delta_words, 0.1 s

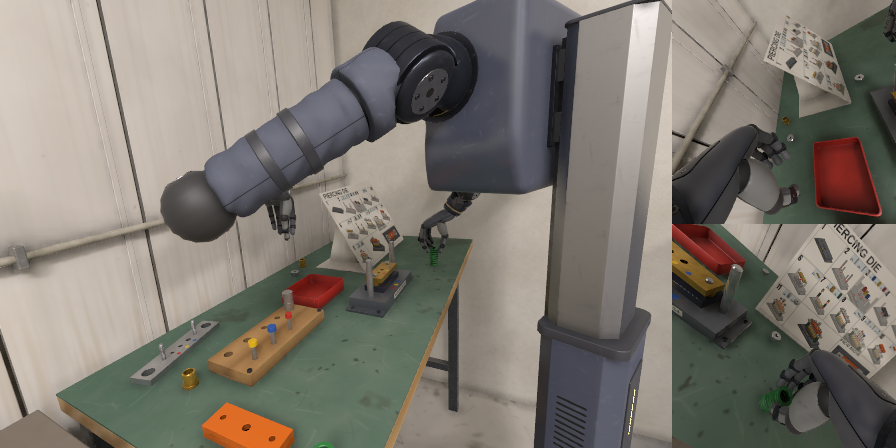R 298 329 1012, 0 100 0, -89 0 46, 21, tips 15 29 124, 22 64 125, 4 65 125, -12 59 122, -28 61 109. L -143 193 828, 0 100 0, -3 0 -100, 35, tips 15 -22 125, 21 -72 125, 4 -72 126, -13 -72 121, -28 -75 109. Base. Camera 1206, -2 21 98, 100 8 0

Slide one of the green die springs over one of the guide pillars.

R right 0 close 15t500506498i499496499m500495499r500499500l500499500 L right 0t500500500i500500500m500500500r500500500l500500500 B500500500
